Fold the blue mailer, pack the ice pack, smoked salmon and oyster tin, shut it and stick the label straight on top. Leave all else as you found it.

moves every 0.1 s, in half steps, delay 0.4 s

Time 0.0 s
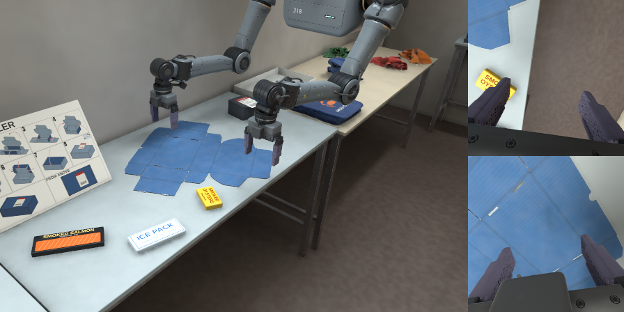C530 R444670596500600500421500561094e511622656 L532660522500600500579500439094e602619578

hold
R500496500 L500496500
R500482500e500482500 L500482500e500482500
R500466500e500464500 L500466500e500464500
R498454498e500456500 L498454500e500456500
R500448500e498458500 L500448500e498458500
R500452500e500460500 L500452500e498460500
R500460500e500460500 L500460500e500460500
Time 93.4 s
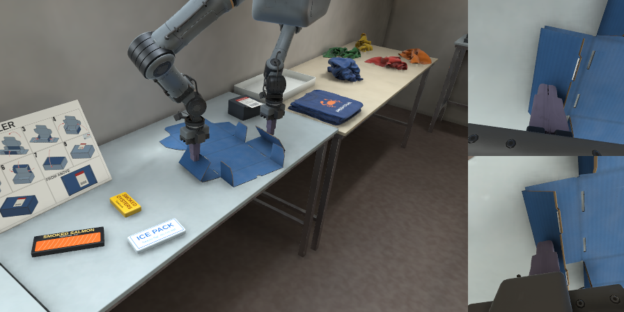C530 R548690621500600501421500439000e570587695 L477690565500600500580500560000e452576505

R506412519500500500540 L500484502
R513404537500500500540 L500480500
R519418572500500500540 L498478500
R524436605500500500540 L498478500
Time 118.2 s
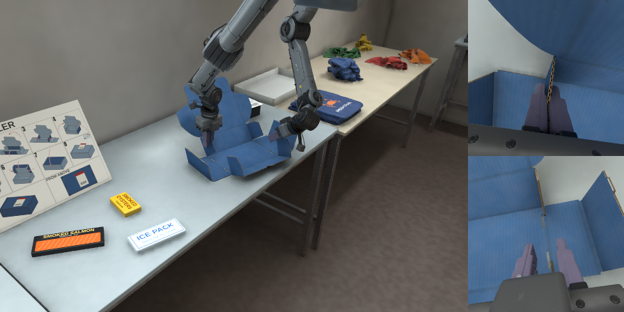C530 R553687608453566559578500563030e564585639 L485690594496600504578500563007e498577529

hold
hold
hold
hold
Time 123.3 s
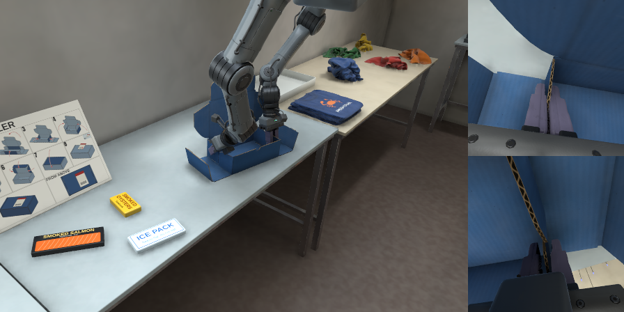C530 R552697609513598484578500562025e584579663 L490693588457572554578500562007e505584504

R499476506502502500500
R495446512504502502500
R498438524511500509500
R501442532523498516500
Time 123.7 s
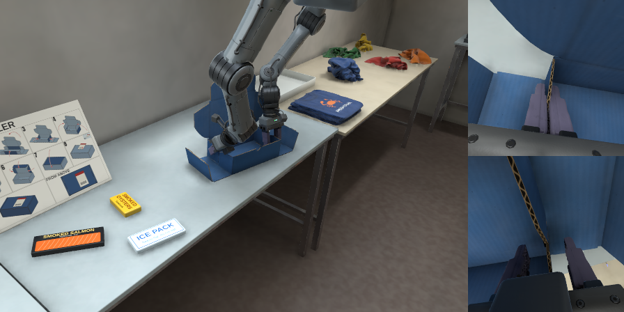C530 R552697609512598484578500562057e584579663 L490693588457572554578500562007e505584504

R507456535532500523500e527474535
R509472535536500528500e517476530
R513482535536498528500e504478524
R515484536536500528500e474482520
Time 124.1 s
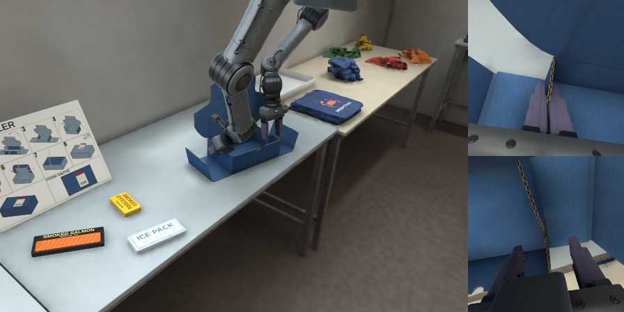C530 R551686613507599490579500562062e587576668 L490693588457572554578500562007e505584504

R521486536534500527500e443484513
R524488538532500525500e424492499
R537490550526500519500e425492491
R559494560519500514500e440490494
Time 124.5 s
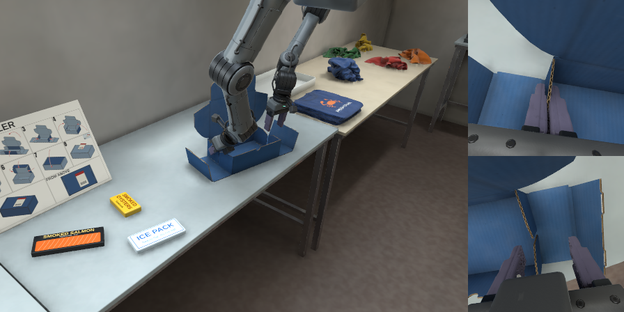C530 R552679620487598516578500562062e591571675 L490693588457572554578500562007e505584504

R574498565e498498502
R578500562504500502500e553502511
R577512556e579504512
R564534546e586506504
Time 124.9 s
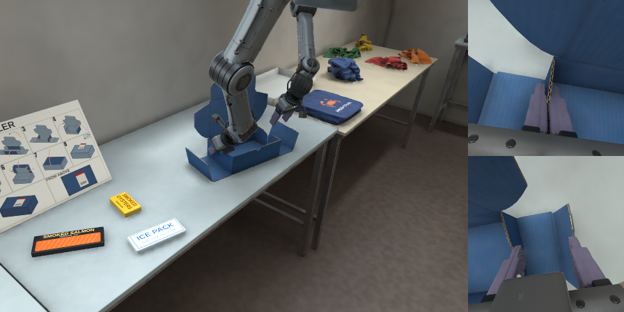C530 R559677631471589537578500562062e577568676 L490693588457572554578500562007e505584504

R538554526e578516487
R502566498e559530467
R472566475e530538457
R459554464
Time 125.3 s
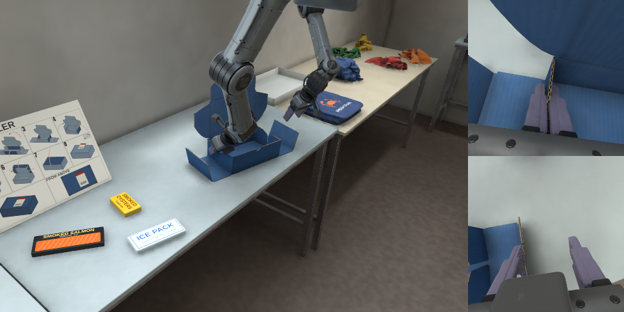C530 R575679644469587539578500562062e584567678 L490693588457573554578500562007e505584504

R463544468
R480540482
R495532493
R496522496
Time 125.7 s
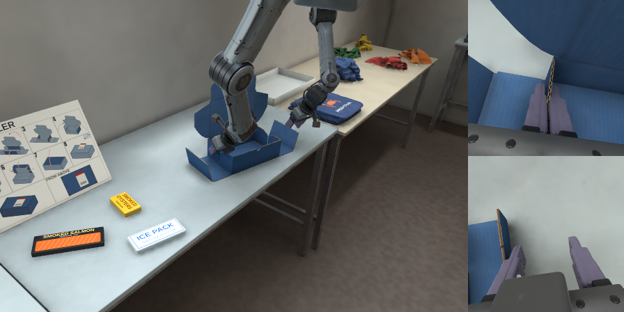C530 R573693643469587539578500562062e597573672 L491693588457572554579500562007e504584504

R496514496
R495508493
R495500493
R495496493
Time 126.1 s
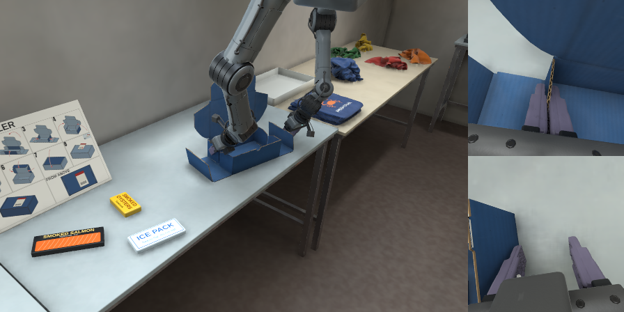C530 R569700639469587539578500562062e596579664 L491693588458573554578500562007e505584504

R493486493498500502500
R489474491496500504500
R485466487493500509500e490484523
R480462482486500519500e498484524
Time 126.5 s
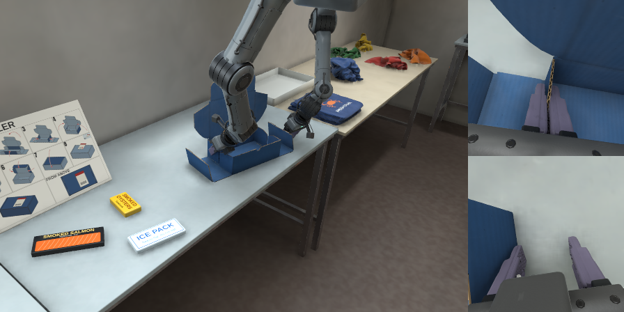C530 R569701639469587539578499562062e596580663 L491693588457573554578500562007e504584504

R480470482484500521500e508488517
R487484489e507494507
hold
hold
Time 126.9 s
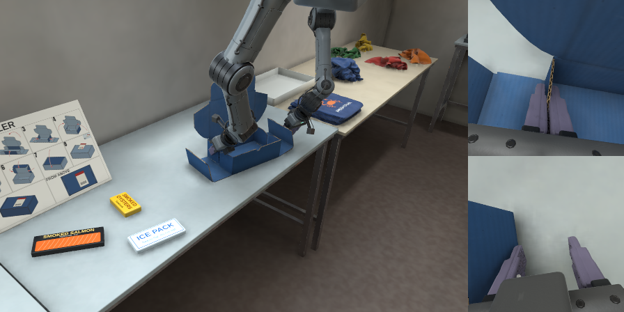C530 R568696638466587537578504562061e595578666 L490693588457573554578500562007e504584503

hold
hold
R480482478489500513500e514496503
R465462465480500524500e520494506
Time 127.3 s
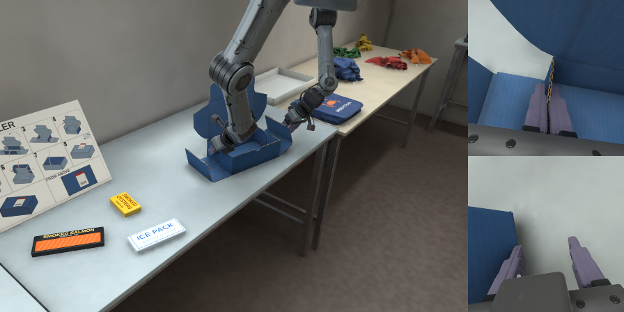C530 R567693637460586532578513561061e597576669 L490693588457573554578500563007e504584503

R454456455482498524500
R450460455486500519500
R451468461
R451478465498500504500
R447492461e471514483
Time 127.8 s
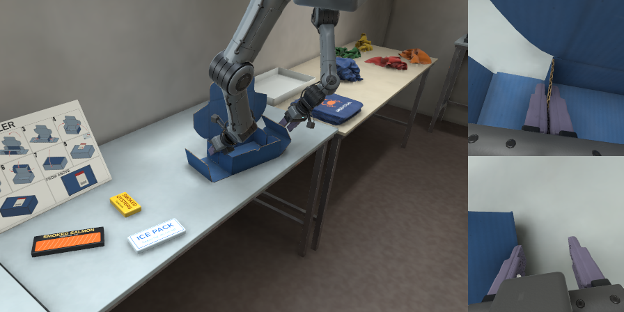C530 R564689634453584526576524560062e599575670 L490693588457573553578500562007e504584503

R448504459e466518475
R450508459502500498500e468520473
R457508464503500494500e472518473
R470512475509500489500
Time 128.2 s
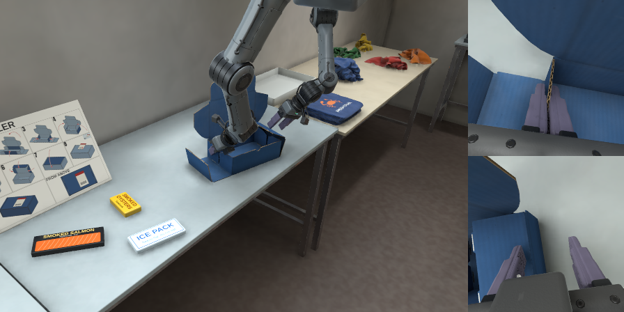C530 R553682625446582521574534558062e597576669 L491693588457573554578500562007e505584504

R483518486514500481500
R495526493518500476500
R500532500521500474461
R508534503516500475500 L502504500506500505500
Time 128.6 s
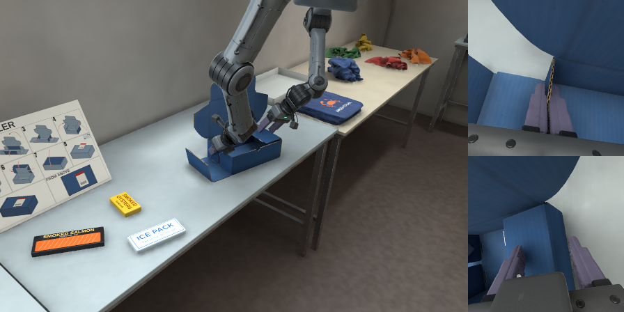C530 R541683616447582522574532559062e590580663 L491693588457573554578500562007e505584504

R515534509514500481500
R523532516509500489500
R525530516
R519534512
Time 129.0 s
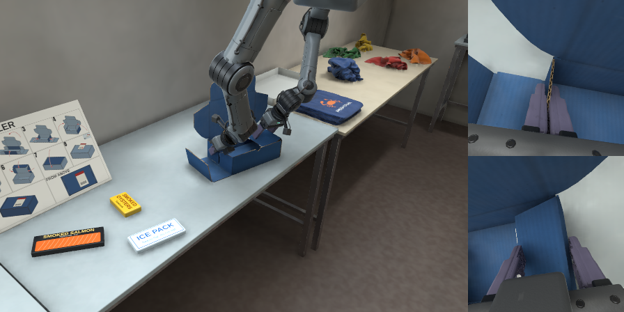C530 R539688614461586534578511562063e587584656 L491693588457573554578500562007e505584504

R511536507e501506486
R508526505
R508516505500498500490
R506514505502498502490
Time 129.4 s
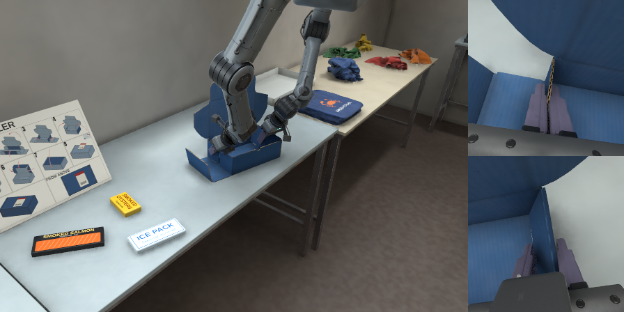C530 R543695617469587540579500562026e588586651 L491693588457573554578500562007e505584504

R505514507504498502490
hold
R502514504506496505491
R500514504506496505491
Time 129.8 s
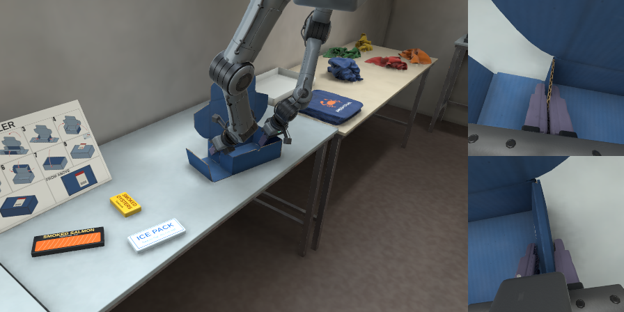C530 R543698617470588538579500562025e589586650 L491693588458573554578500562007e505584504

R500514504506498503491
hold
R498512502504496504492
R498512502506496505493
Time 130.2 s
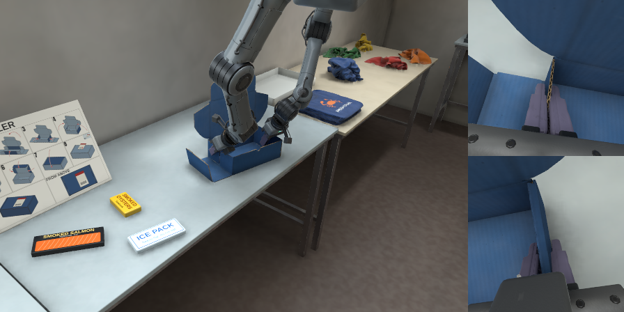C530 R544698618471588537579500561017e589586651 L491693588458573554578500562007e505584504

R498512502506498503493
hold
hold
hold
